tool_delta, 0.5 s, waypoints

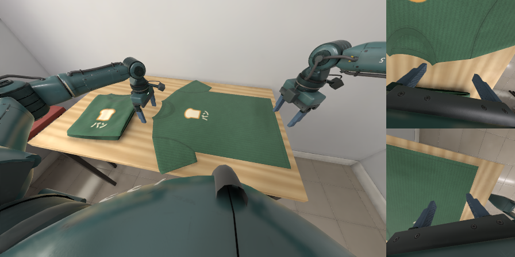R 340 338 346, -1 100 -1, 24 -1 -97, 72. L -212 422 460, -1 100 -1, -19 -1 -98, 110. Base. Head 12 50. Camera 531, 0 77 64, 100 0 0

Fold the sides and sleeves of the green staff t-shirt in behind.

R559523571500500544495 L500500500 E499499
